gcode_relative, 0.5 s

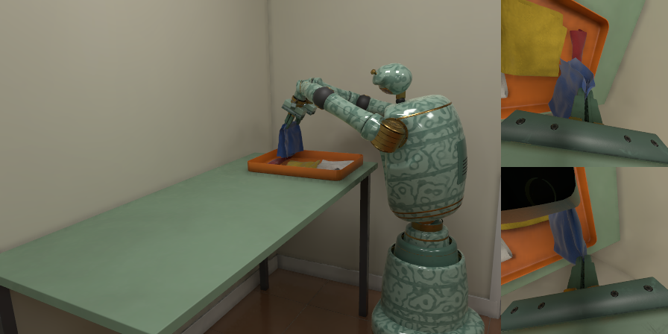R 681 -154 207, 48 -1 -87, 87 1 48, 3. L 681 -31 205, 48 1 -88, 88 2 48, 3. Base. Camera -346 1897 548, 53 -81 -24, -84 -53 -5

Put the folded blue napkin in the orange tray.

T1 G91 G1 X9.9 Y-3.7 Z-28.5 A0.3 B-3.6 C0.1 S5.7
T2 G91 G1 X9.5 Y-3.0 Z-28.9 A-0.1 B-3.8 C-0.1 S1.5
